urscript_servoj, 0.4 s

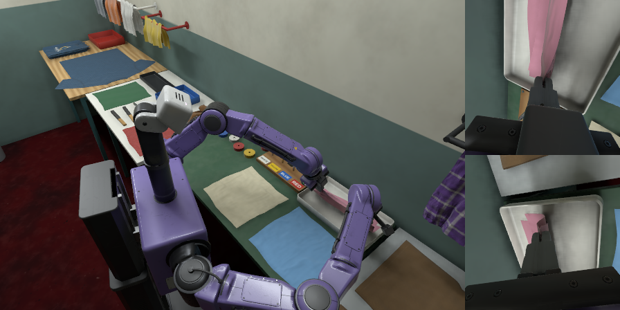R joints 97 42 92 81 -73 -85 -40, 671 -200 70, 45 13 -88, -85 -24 -47, 2. L joints 140 -14 31 76 -25 -59 -5, 614 3 69, 45 13 -88, -85 -24 -47, 2. Torso joints 544. Base. Camera 45 -634 887, 25 73 -63, 94 -35 -3
servoj([1.6946, 0.7290, 1.6052, 1.4214, -1.2681, -1.4876, -0.6959]) # right
rq_move(249) # right
servoj([2.4399, -0.2385, 0.5465, 1.3200, -0.4416, -1.0229, -0.0838]) # left
rq_move(248) # left
set_torso([0.544])
set_base([0.000, 0.000, 0.0000])

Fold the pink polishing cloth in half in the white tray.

servoj([1.6317, 0.8073, 1.6059, 1.5447, -1.3407, -1.4399, -0.6617]) # right
rq_move(251) # right
servoj([2.4325, -0.2446, 0.5667, 1.4169, -0.5437, -0.9496, 0.0116]) # left
rq_move(253) # left
set_base([0.000, 0.000, -0.0001])
